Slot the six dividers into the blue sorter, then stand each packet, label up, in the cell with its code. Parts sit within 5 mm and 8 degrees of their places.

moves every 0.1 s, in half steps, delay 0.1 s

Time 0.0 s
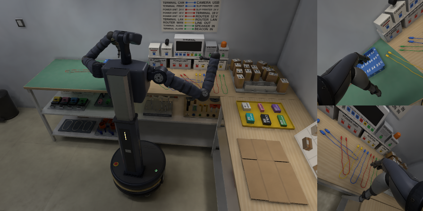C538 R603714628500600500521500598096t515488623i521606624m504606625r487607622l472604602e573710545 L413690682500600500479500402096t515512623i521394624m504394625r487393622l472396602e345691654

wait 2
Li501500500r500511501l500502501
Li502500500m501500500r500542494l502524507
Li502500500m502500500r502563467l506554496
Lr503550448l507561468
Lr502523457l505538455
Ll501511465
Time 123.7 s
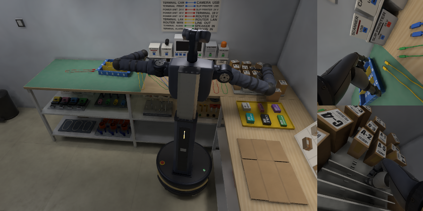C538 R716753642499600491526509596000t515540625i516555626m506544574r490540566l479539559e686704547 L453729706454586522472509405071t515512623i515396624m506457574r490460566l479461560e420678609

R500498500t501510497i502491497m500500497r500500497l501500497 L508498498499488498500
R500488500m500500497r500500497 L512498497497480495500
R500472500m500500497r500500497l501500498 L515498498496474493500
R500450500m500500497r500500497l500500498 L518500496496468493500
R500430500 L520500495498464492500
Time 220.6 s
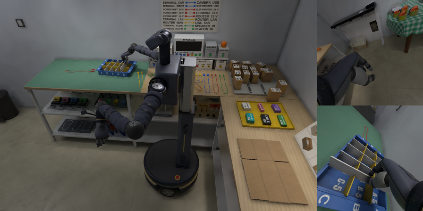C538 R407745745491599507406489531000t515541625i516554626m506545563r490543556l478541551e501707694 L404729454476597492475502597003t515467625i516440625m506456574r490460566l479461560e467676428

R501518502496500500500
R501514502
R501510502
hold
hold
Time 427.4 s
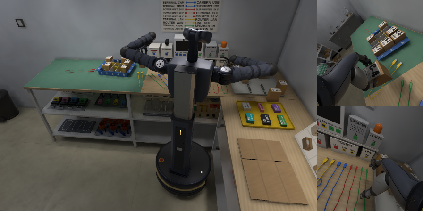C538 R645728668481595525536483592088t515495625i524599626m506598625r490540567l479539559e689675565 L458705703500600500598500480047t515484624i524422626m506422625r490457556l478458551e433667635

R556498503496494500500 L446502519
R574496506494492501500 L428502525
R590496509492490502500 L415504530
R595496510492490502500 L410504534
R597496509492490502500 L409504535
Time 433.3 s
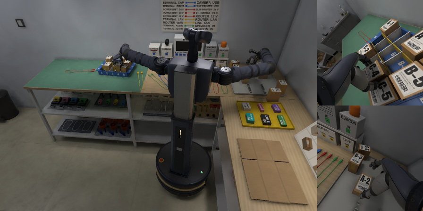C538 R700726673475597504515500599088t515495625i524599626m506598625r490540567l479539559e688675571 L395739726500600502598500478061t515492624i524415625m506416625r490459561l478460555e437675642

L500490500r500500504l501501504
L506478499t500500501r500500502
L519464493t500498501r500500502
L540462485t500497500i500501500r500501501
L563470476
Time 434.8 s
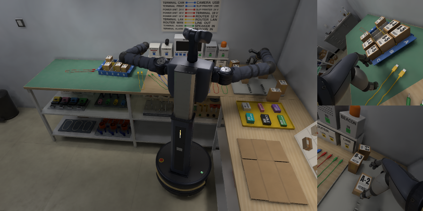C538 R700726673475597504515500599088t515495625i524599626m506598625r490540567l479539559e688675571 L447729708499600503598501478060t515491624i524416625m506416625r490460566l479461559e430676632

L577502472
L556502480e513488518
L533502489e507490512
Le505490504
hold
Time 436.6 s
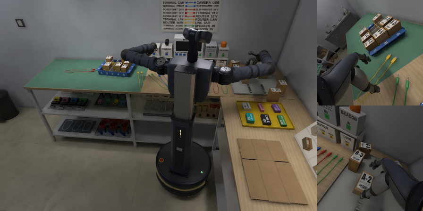C538 R700734673475597504515500599088t515495625i524599626m506598625r490540567l479539559e688678571 L460729704500600502598500478088t515505624i524401625m506402626r490460566l479461559e433673636

R499550498
R499540498500500500500
R499532498
R500520500
R500512500
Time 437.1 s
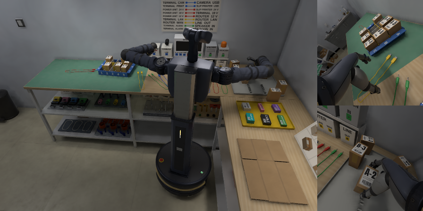C538 R700744672474597504515500599088t515495625i524599626m506598625r490540567l479539559e688683572 L460729704500600502598501478089t515505624i524401625m506401626r490460566l479461559e433673636

R500504500
R500502500
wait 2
Rt500503500i500496500m500496500
Rt500504500m500495500
Ri500496500
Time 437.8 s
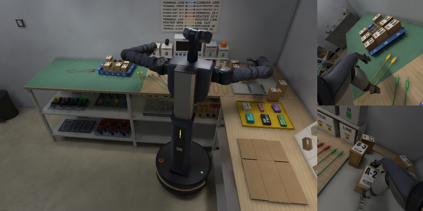C538 R700744673474597504515500599082t515497625i524595626m506595625r490540567l479539559e688683572 L460729704500600502598501478089t515505624i524401625m506401626r490460566l479461559e433673636

Rt500503500i500496500m500495500
Rt500503500i500496500m500495500
Rt500503500i500496500m500495500
Ri500499500m500499500r500500499
Rt500513501i500495501m500495500r500500497l500500498
Rt501523501i499491501m500490499 L502500499
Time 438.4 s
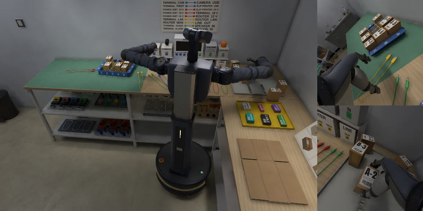C538 R700744673474597504515500599076t515500625i524592626m506591625r491540565l479539559e688683572 L460729704500600502598501478089t515505624i524401625m506401626r490460566l479461559e433673636

R500498500t501526500i499489501m500488499r500500497l501500497 L512500493
R500496500i499488500m500487498r500500497 L527500486
R500488500i499487500l501501498 L549500477
R499474498r500500497l500500498 L567500471
R492456495l500500498e504474488 L575498466
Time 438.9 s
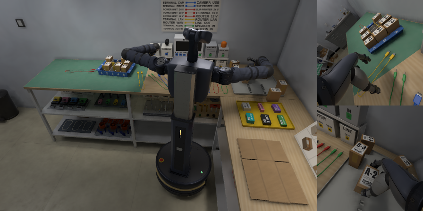C538 R700742672474597504515500599073t515502625i523591626m506591625r491540561l479540555e688682572 L470730700500600502598501478089t515505624i524401625m506401626r490460566l479461559e435672640

R480438491r499500497l500500498e506466480 L572498468
R461426482e507464465 L556500473
R442424474i500488500r500501498l500501498e507464454 L536500483
R431428467 L518500491
R422432463 L505500497
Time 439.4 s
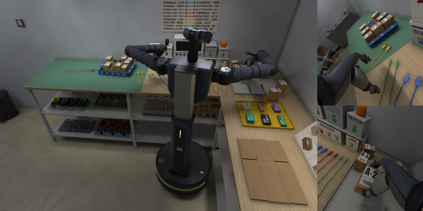C538 R689724667475597505516499599073t515502625i524591626m506591625r490540558l479541552e690673562 L483729694500600502598501478089t515505624i524401625m506401626r490460566l479461559e440669646

R415442460m500488499r499501499l500501499
R412450460
R412460460
R418468461r500501499
R436478471
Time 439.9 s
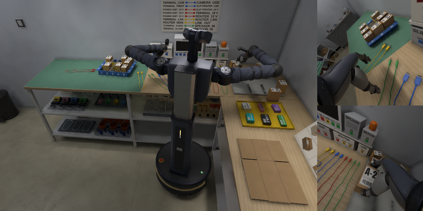C538 R666712657475597505516499599073t515502625i524591626m506591625r490541557l478541551e690670552 L483729694500600502598501478089t515505624i524401625m506401626r490460566l479461559e440669646

R456486482
R478494490
hold
hold
hold
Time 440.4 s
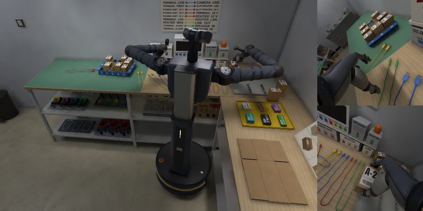C538 R661710654474597504516500599073t515502625i524591626m506591625r490542556l478542551e690670550 L483729694500600502598501478089t515505624i524401625m506401626r490460566l479461559e440669646

B500500498
B500500494
B500500487
B500500479
B500500472
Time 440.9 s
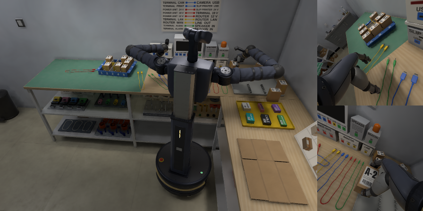C538 R664710650475597505519500598073t515502625i524591626m506591625r490542556l478542551e690670545 L487729696500600502597500475089t515505624i524401625m506401626r490460566l479461559e443669650

B500500466
R502498499 L503500501 B500500460
B500500453
R501500497 B500500447
R501500497 B500500442
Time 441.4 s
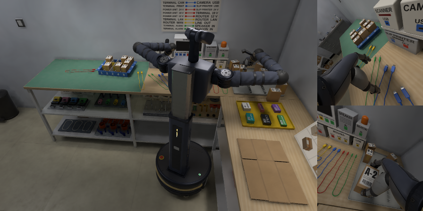C538 R677710631476597509534500594073t515502625i524591626m506591625r490542556l478542551e686670523 L510730704500600502592500460089t515505624i524401625m506401626r490460566l479461559e460669665

B500500437
L502498499 B500500433
R501498497 B500500428
B500500425
B500500421
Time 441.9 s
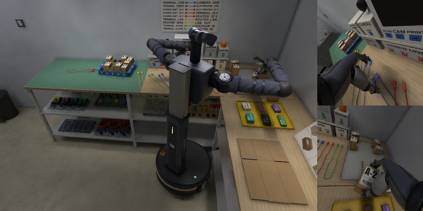C538 R692710596479597515556500583073t515502625i524591626m506591625r490542556l478542551e674670490 L549729709501600502579500438089t515505624i524401625m506401626r490460566l479461559e490669685

B500500419
B500500416
B500500415
B499500413
B499500413
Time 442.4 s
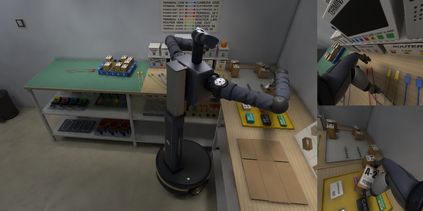C538 R697710551484597521579500561073t515502625i524591626m506591625r490542556l478542551e647670455 L596729702501600501556501417089t515505624i524401625m506401626r490460566l479461559e532669696

B500500413
B500500414
Rt502523499i499488500r500501499 B500500415
B500500417
B500500420
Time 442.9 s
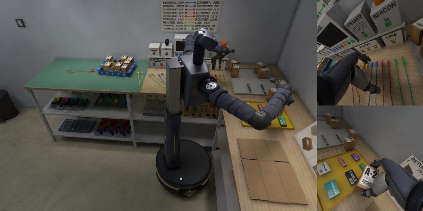C538 R688710505491597525594500534073t515502625i524591626m506591625r490543556l478542551e611670429 L639729680501600501527501404089t515505624i524401625m506401626r490460566l479461559e577669695

B500500423
B500500426
B500500430
B500500435
L498500501 B500500440
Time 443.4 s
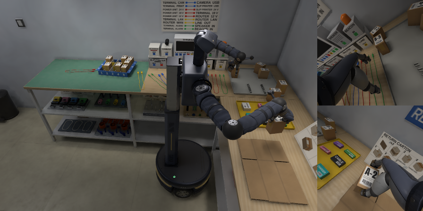C538 R669710469498597526600500508073t516502625i524590626m506590625r490543556l478542551e575670417 L668729651502600501501501400089t515505624i524401625m506401626r490460566l479461559e613669682

R501500502 B500500445
B500500451
B500500457
L499500503 B500500463
B500500470
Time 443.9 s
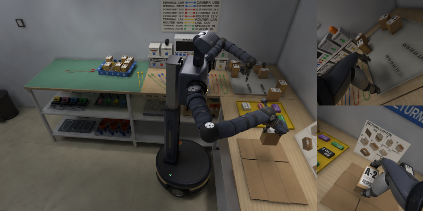C538 R653710450503597526599500490073t516502625i524590626m506590625r490543556l478542551e550670415 L683729629502600500483501401089t515505624i524401625m506401626r490460566l479461559e634669669

R501498502 B500500477
B500500484
R502498503 L499500503 B500500490
hold
hold
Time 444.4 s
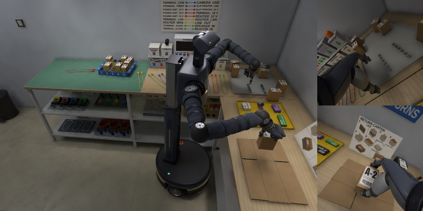C538 R647710445504597526599500484073t516502625i524590626m506590625r490543556l478542551e543670415 L687729622502600500478501402089t515505624i524401625m506401626r490460566l479461559e639669665

hold
L514498501499500498500
L532496499
L560494499499498494500
L581492498499498491500
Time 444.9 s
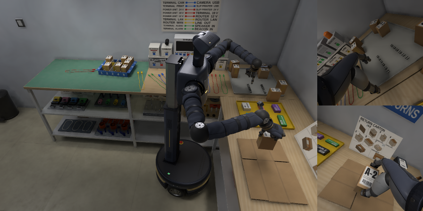C538 R647710445504597526599500485073t516502625i524590626m506590625r490543556l478542551e543670415 L694729622504600499479500402089t515505624i524401625m506401626r490460566l479461559e641669663

L594492497498498489500
L599492498498498489500e536486459
L600490500498498489500e535486458
L601488497498498489500e538490451
L603490496497498488500e537496449
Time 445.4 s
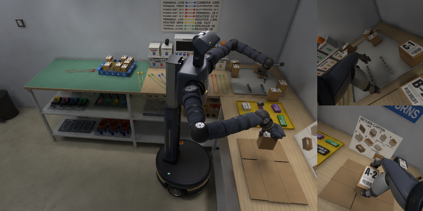C538 R647710445504597526599500485073t516502625i524590626m506590625r490543556l478542551e543670415 L720726622512599498481500402089t515505624i524401625m506401626r490460566l479461559e651666652

R499500498 L603490496497498488500e538498444
L602490499498498489500e536502440
Rt500524499i499489500 L600490500498498489500e538504432
L597492497497498488500e535508430
L590492497498498489500
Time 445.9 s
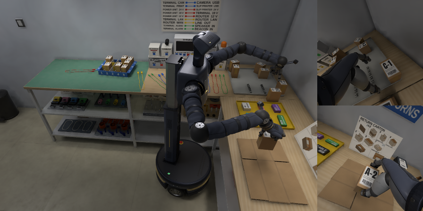C538 R647710445504597526599500485073t515502625i524591626m506591625r490543556l478542551e543670415 L747724621521598496483499401089t515505624i524401625m506401626r490460566l479461559e661666635

L569492498499498491500
L546496498500498493500
L522498501
hold
L500498500
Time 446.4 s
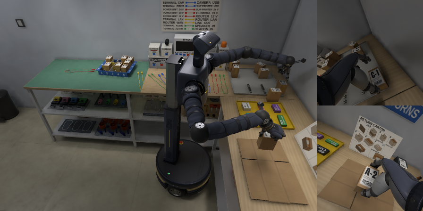C538 R647710444504597526599500485073t515502625i524591626m506591625r490543556l478542551e543670415 L758723621525597496484500401089t515505624i524401625m506401626r490460566l479461559e665669624

hold
hold
hold
L500510500
L498524501
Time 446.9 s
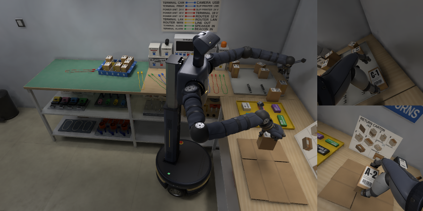C538 R647710444504597526599500485073t515502625i524591626m506591625r490543556l478542551e543670415 L758723621526597496484500401089t515505624i524401625m506401626r490460566l479461559e665669624

L499542498
L499554498
L499554498
L500550500
L500540500
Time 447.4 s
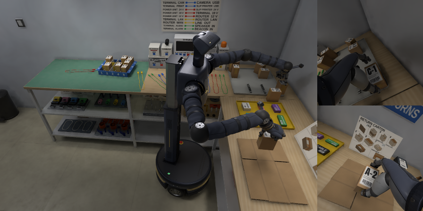C538 R647710445504597526599500485073t515502625i524591626m506591625r490543556l478542551e543670415 L758736621525597496484500401089t515505624i524401625m506401626r490460566l479461559e666676623

L498530501
L498520501
L500512500
hold
hold
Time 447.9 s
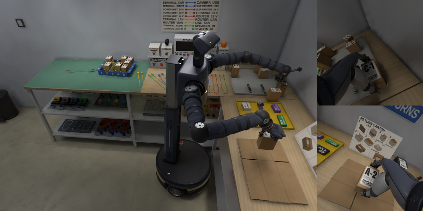C538 R647710444504597526599500485073t515502625i524591626m506591625r490543556l478542551e543670415 L758741620525597496484500401089t515505624i524401625m506401626r490460566l479461559e666679622

hold
Lt500495500i500506500m500505500
hold
Lt500495500i500505500
Lt500495500i500505500m500505500
Lt500495500i500501500
Lt501500500m500500499
Lt500490501i500505501m500503500r500500499l500500499
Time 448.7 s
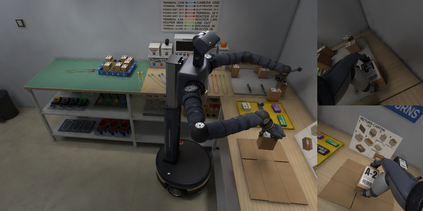C538 R647710445504597526599500485073t515502625i524591626m506591625r490543556l478542551e543670415 L758741621525597496484500401078t515500624i524407625m506407625r490460566l479461559e666679622

Lt501481501i499511501m500508500r500500497l500500498
Lt501473499i499514500m500513499l501500497
Li499514500r500500497
L500494500r500500497l501499497
L500484500r500500497e499486503
L497468499r500500497l500500498e495476508
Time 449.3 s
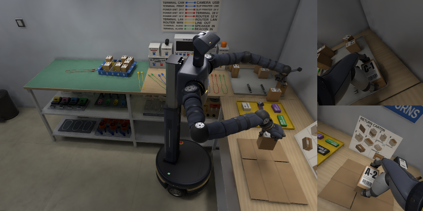C538 R647710445504597526599500485073t515502625i524591626m506591625r490543556l478542551e543670415 L758740620525597496484500401073t515497625i524409625m506408625r490460561l479461555e666678622

L493450497500504500500r500500497l500500498e493466519
R498498501 L484436493500512500500
L476430487500520500500
L465430481500528500500r500499498l500499498
L460430477500534500500
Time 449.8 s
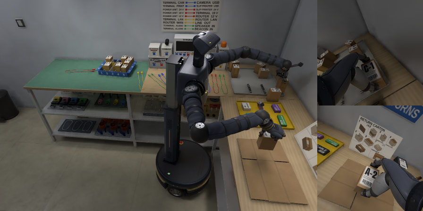C538 R647710445504597526599500485073t515502625i524591626m506591625r490543556l478542551e543670415 L754726618525597493474500404073t515497625i524409625m506408625r491460558l479460553e662667633

L457434475500536500500
L457438472498536501500r499498499l500499499
L457446472498536501500e466476549
L457458475500536500500
L457474475500538500500
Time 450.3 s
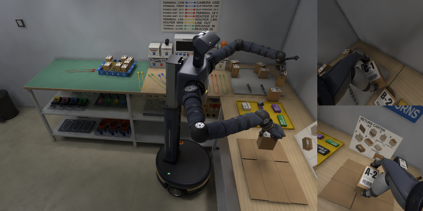C538 R647710445504597526599500485073t515502625i524591626m506591625r490543556l478542551e543670415 L743710611522596485444500417073t515497625i524409625m506408625r490458556l478459551e653661648

L458488474498538501500
L458496474498536501500
L458498474500536500500
L457498472500536500500
L457498472501536502500
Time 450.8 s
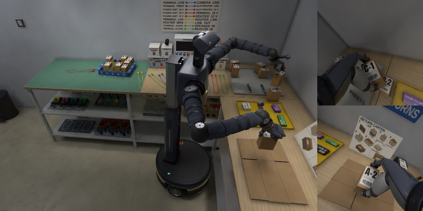C538 R647710445504597526599500485073t515502625i524591626m506591625r490543556l478542551e543670415 L731708603516597479419501441073t515497625i524409625m506408625r490458556l478459551e646663658

L457498472498536501500
L458498474498536501500
L457498475500536500500e477506523
L458498474500538500500e477502521
L457498472498538501500
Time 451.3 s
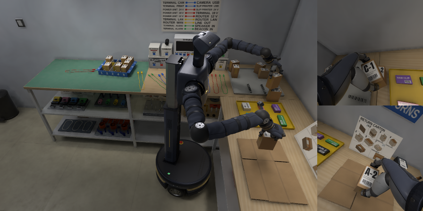C538 R647710445504597526599500485073t515502625i524591626m506591625r490543556l478542551e543670415 L720707596508597475404501471073t515497625i524409625m506408625r490458556l478459551e640665664

L457498472498536501500
L457498472500536500500
L458498474500536500500
L458498474500536500500
L457498472498536501500
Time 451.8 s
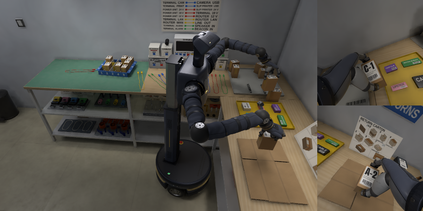C538 R647710445504597526599500485073t515502625i524591626m506591625r490543556l478542551e543670415 L708707589499597474400500504073t515497625i524409625m506408625r490458556l478459551e635668668

L457498472498536501500
L461498475500534500500
L468498478500528500500
L476498484500520500500
L486500492500512500500
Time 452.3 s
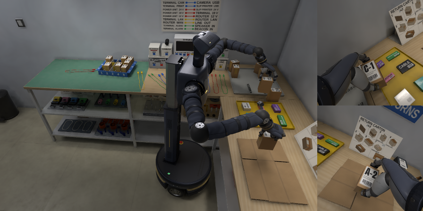C538 R647710445504597526599500485073t515502625i524591626m506591625r490543556l478542551e543670415 L698707582492597475406500533073t515497625i524409625m506408625r490458556l478459551e634669669

L493500497
hold
hold
Rt502523499 B500500504
B500500518
R501498502 L499500503 B500500537
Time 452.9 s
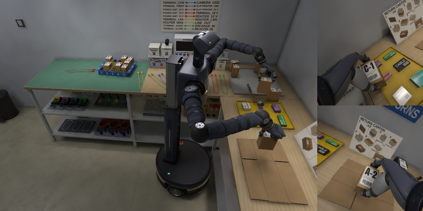C538 R648710445504597526599500485073t515502625i524591626m506591625r490543556l478542551e546670415 L697707582491597476407500535073t515497625i524409625m506408625r490458556l478459551e632669670

R503498505 L500500507 B500500553
B500500561
L499500505 B500500561
B500500552
B500500537
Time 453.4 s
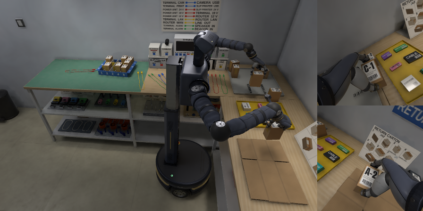C538 R668710468499597526600500505073t516502625i524591626m506591625r490543556l478542551e575670417 L689707612496597474401500516073t515497625i524409625m506408625r490458556l478459551e606669685

L500498496 B500500518
Rt500523499i500489500 L501498495 B497500505
R498500497 B491500499
B484500499
L494496501500500500500 B476500499
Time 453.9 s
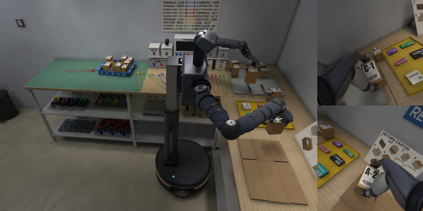C538 R671711473497597526599500510073t515502625i524591625m506591625r490543556l478542551e576670419 L684707618497597474401500511073t515497625i524409625m506408625r490458556l478459551e599669687

B468500499
B461500500
B455500500
B450500500
B444500500
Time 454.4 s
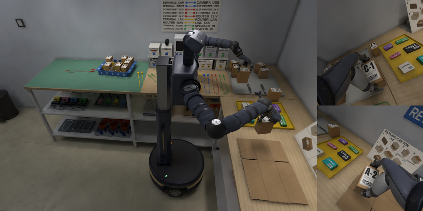C538 R651710476497597526599500510073t515502625i524591625m506591625r490543556l478542551e555670421 L664707620497597474401500511073t515497625i524409625m506408625r490458556l478459551e578669690

B439500500
B435500500
B432500500
B429500500
B427500500
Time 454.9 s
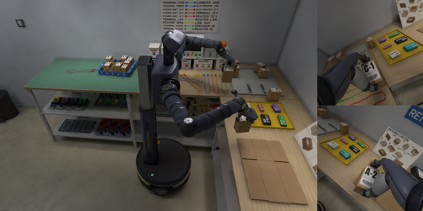C538 R617710480497597526599500510073t515502625i524591625m506591625r490543556l478542551e520670425 L631707624497597474401500511073t515497625i524409625m506408625r490458556l478459551e543669694

B427500500
B427500500
B427500500
B428500500
B430500500
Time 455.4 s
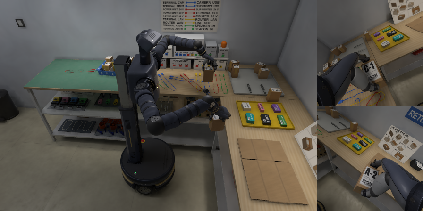C538 R578710484497597526599500510073t515502625i524590625m506591625r490543556l478542551e481670430 L592707629497597474401500511073t515497625i524409625m506408625r490458556l478459551e505669698

B434500500
B438500500
B442500500
B447500500
B453500500
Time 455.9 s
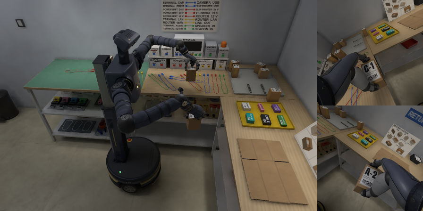C538 R545710488498597526599500510073t515502625i524590625m506591625r490543556l478542551e449670434 L558707633497597474401500511073t515497625i524409625m506408625r490458556l478459551e473669702

B459500500
B466500500
B473500500
B481500500
B488500500
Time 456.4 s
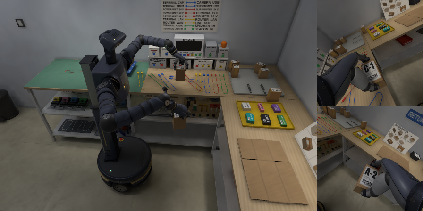C538 R526710490498597526599500510073t515502625i524590625m506591625r490543556l478542551e432670436 L539707635497597474401500511073t515497625i524409625m506408625r490458556l478459551e456669704

hold
B499500503
B501500508
B501500515
B500500521
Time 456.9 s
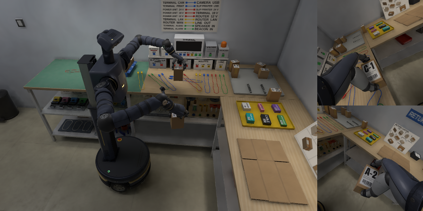C538 R525710492497597526599500511073t515502625i524590625m506591625r490543556l478542551e434670436 L537707637497597474401500510073t515497625i524409625m506408625r490458556l478459551e452669705

R499498503 B500500527
B500500532
L498500501 B500500538
B500500543
B500500547
